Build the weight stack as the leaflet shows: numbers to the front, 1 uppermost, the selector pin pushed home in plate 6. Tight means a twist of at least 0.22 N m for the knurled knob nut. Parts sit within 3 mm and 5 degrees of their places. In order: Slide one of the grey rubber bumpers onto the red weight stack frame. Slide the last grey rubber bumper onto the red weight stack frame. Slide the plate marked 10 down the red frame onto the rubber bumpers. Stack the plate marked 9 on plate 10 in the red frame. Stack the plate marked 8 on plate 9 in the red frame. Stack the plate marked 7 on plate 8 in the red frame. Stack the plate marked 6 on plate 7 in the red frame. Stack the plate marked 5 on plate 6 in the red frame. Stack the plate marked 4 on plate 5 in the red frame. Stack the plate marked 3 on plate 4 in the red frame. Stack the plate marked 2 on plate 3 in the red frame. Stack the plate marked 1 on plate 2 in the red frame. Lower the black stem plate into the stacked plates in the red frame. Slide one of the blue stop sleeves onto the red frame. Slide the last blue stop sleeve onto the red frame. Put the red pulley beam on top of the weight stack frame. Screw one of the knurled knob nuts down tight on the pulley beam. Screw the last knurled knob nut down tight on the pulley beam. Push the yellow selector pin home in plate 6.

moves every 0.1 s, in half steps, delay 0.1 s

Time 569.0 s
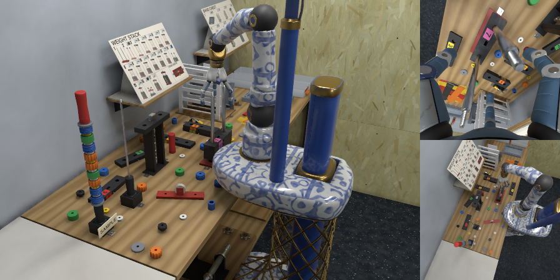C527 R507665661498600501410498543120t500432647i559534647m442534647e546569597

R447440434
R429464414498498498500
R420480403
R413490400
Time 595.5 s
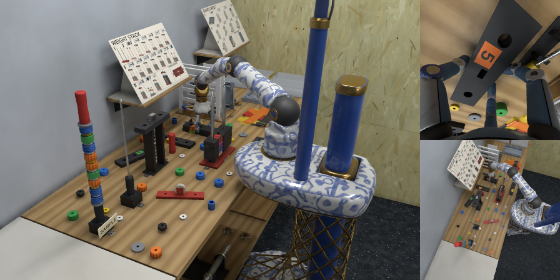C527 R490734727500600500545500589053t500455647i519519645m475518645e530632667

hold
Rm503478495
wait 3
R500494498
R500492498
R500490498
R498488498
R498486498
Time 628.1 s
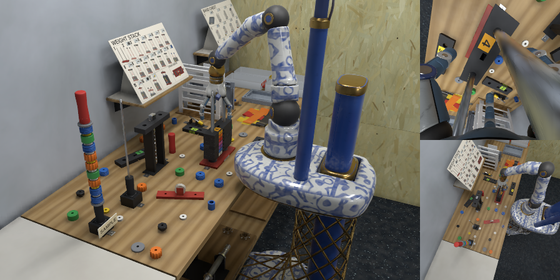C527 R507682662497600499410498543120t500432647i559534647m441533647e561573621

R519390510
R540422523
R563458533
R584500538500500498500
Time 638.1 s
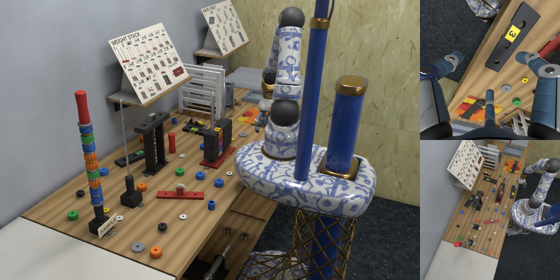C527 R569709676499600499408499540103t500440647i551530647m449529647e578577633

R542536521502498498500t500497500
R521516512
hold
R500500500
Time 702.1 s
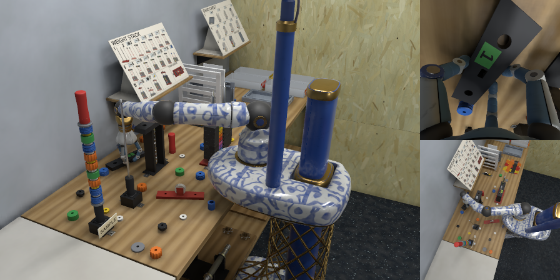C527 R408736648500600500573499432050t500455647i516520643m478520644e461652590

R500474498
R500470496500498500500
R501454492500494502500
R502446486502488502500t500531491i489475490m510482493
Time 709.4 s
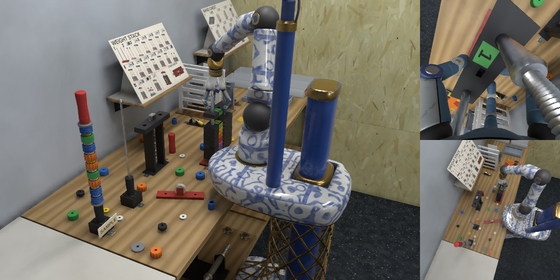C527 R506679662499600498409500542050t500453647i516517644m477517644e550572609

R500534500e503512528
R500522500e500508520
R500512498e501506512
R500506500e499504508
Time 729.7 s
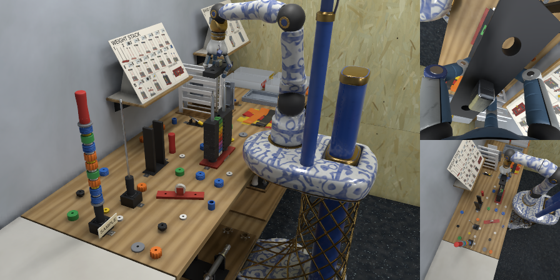C527 R507638663494600503410494543035t500463646i514514642m486514642e572570608

R502490498498500498500
R504492496498500496500
R506494497
R506498497498500496500
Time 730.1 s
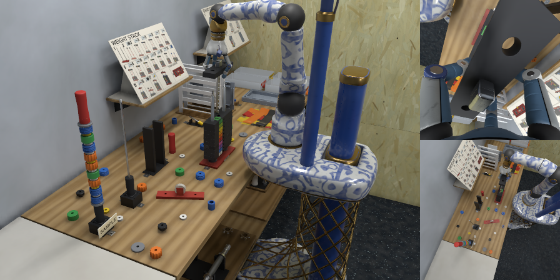C527 R507639662496600502410495543035t500463646i514514642m486514642e572570609

R506500499
R504502500
R502502498
R502502496
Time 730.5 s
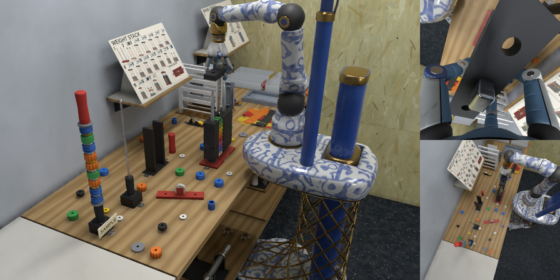C527 R508641662497600502410496543035t500463646i514514642m486514642e572570609

R502502498e503498508
R502498500e505498511
R502494500
R502492498
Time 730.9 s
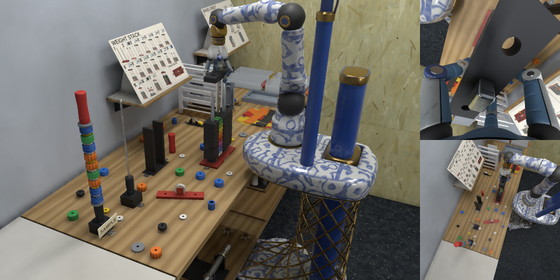C527 R508643662497600502410496543035t500463646i514514642m486514642e572570610

hold
hold
hold
R502496500
R500504500
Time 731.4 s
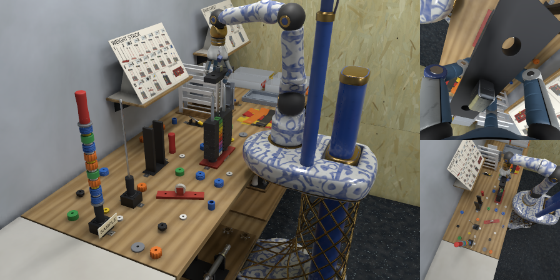C527 R508644662497600502410496543035t500463646i514514642m486514642e572570610

R500514500
R500522500
R500528500
R498532500
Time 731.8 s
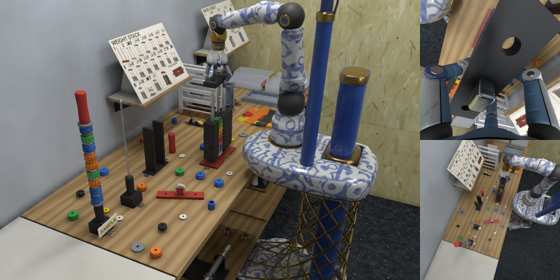C527 R508650662497600502410496543035t500463646i514514642m486514642e572569612

R498530500
R500526500
R502522500
R502516500
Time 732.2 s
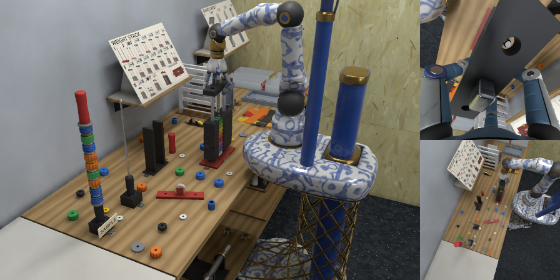C527 R507658662497600502410497543035t500463646i514514643m486514642e572569617

R500510498
R500504498
R500502500
R500498500
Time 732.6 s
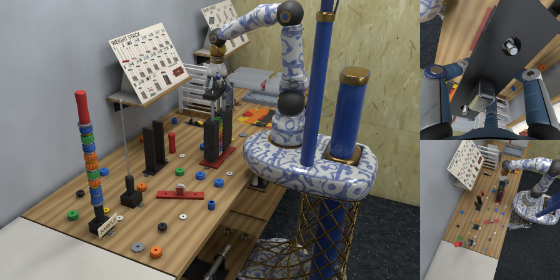C527 R507663662497600502410496543035t500463646i514514643m486514642e573569621

hold
hold
hold
R502500500
R502514500
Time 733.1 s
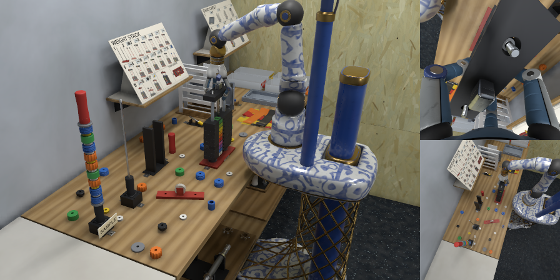C527 R507663662497600502410496543035t500463646i514514643m486514642e573569622

R500532500
R500546498e505506567
R500552498e500510568
R502550498e493512560
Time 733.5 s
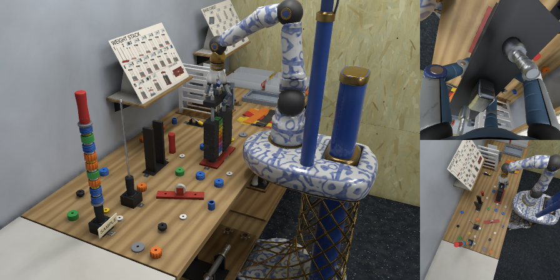C527 R507672662497600502410496543035t500463646i514514643m486514642e574570632

R502538498e493512544
R500522498e493508525
R500508498e495506511
R500498498e497502506
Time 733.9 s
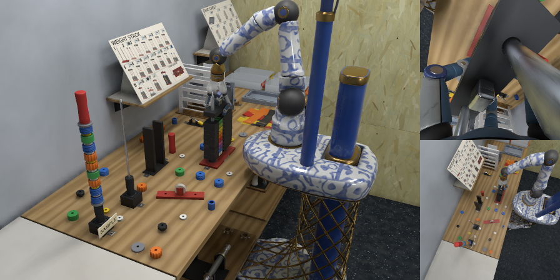C527 R507682662497600502410496543035t500463646i514514643m486514642e573572643

R500496498e498500500
Re498500498
hold
hold
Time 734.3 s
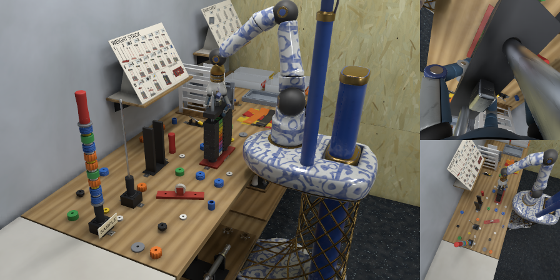C527 R507683662497600502410497543035t500464645i513515643m486514642e573572645

R502504498500500502500t500506499i498495499m502496499
Rt500499500i500499500m501500500
Ri501500500m499500500
R500504500t500497501i502499500m499499500
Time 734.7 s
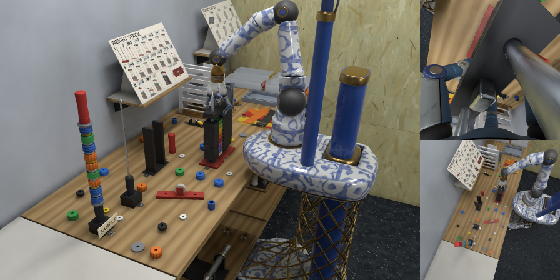C527 R508683662497600501410497543037t500464644i514517643m485516643e573572645

Rt500498501i502499500m498499500
Rt500498500i502498499m498498499
Rt500498501i502498499
Rt500498501i502497499m498497499
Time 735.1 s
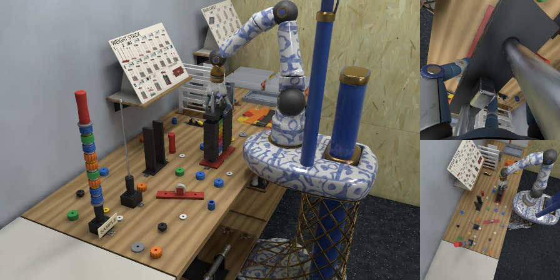C527 R508683662497600501410497543044t500459645i516519643m484518643e573573645

Ri502496500
R502500498m498496500
R502502498t500504500i503495500m498495500
R502504498t500505499i503494500
R502506498t500506499m498494500
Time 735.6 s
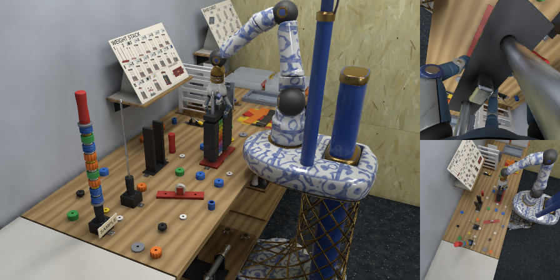C527 R507684662497600501410496543047t500455646i516519642m483518642e573573645

R502508498t500503500i508493503m492495503
R502510498t500507500i503492502m497493502
Rt500511498i499490500m502491500
Rt500513498i497489499m503491499
Rt500512498i498490499
Rt500511499i499491500m501492500
Rt500510499i500491501
Rt500509499i501492501m500493501
Rt500508499i502497501m498497501
Rt500501500i513504503m487504503
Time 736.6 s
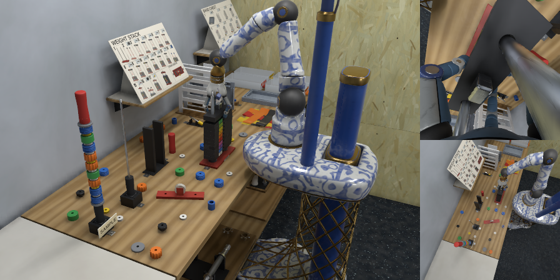C527 R507684662496600502410496543046t500454646i515518643m483517643e573573645

Rt500493500i526511504m475511504
Rt500490500i531513504m471513504
Rt500490500i531508502m467513504
Rt500495500i514502499m484503500
Rt500499500i505499499m495499499
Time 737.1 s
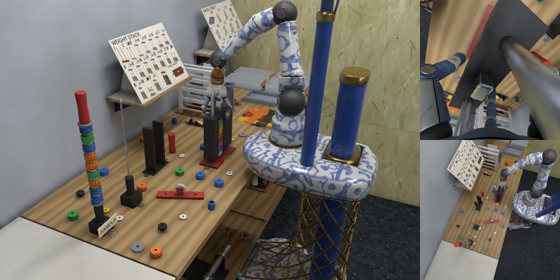C527 R507685662496600501410496543091t500445647i544529647m456529647e572573646

Ri500499500m500498500
hold
Rm501499500
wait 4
R500496500
R500494500
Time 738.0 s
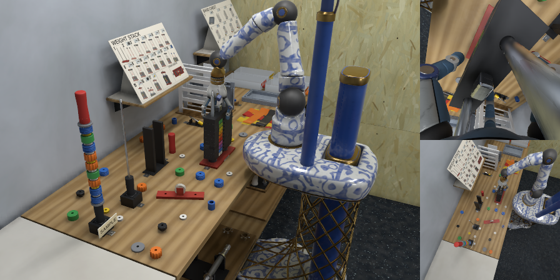C527 R508685662497600501410496543096t500444646i549528647m452528646e572573646

R500486500
R500478500
R500466500e508490465
R502456502e507488453
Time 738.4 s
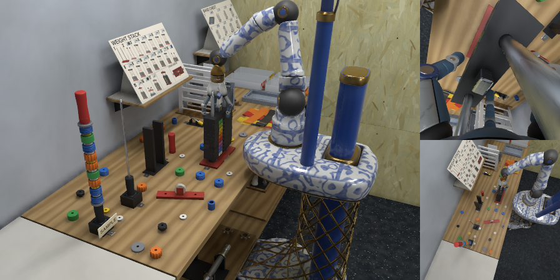C527 R507682662496600501410496543096t500444646i549528647m452528646e573572644

R500454500e505490452
R500462500
R500474500
R500488500
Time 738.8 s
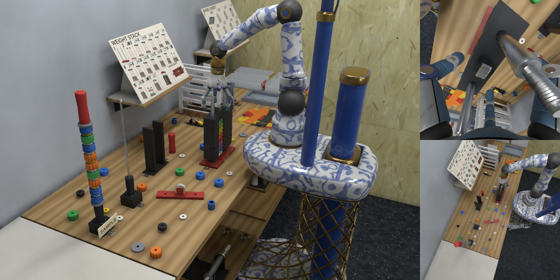C527 R508674662496600502410496543096t500444646i549528647m452528646e574570634

hold
hold
hold
hold
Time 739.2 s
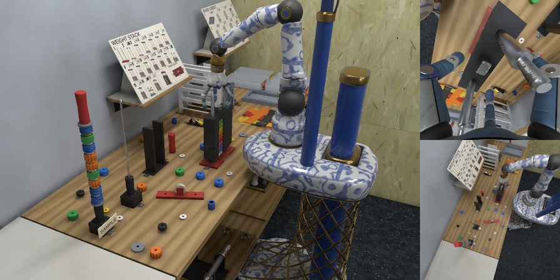C527 R508672662497600501410496543096t500444646i549528647m452528646e574570633

hold
R498500502
hold
hold
hold
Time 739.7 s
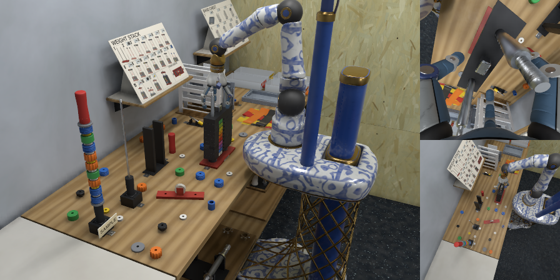C527 R507672662497600501410496543096t500444646i549528647m452528646e575570633

hold
Re503500506
Re510502517
R502498500e515504528
Rt500501500i499500500m502499500e518506534
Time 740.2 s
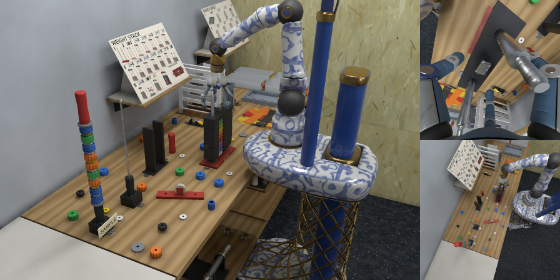C527 R507672662497600502410496543096t500444646i549528647m452528646e575570635

R500480502t500506500i494497500m507496500
R500458500t500511500i490494500m511494500e512496479
R497428494t500510500i490494500m511494500e521494476
R491404489t500511500i490494500m511494500e534500500
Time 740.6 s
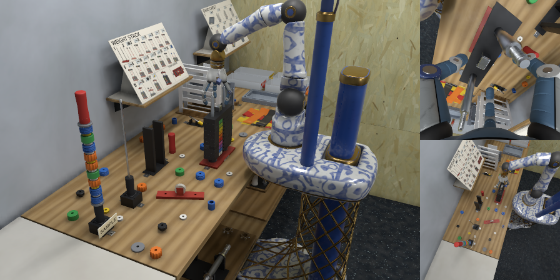C527 R507666662497600502410496543079t500452647i542524647m459523646e579570636

R482390478t500511500i490494500m509495500e529502511
R474388463t500505499i493496499m507496499
R473410439t500501500i499500500m501500500
R477442417t500501500i498499500m501499500
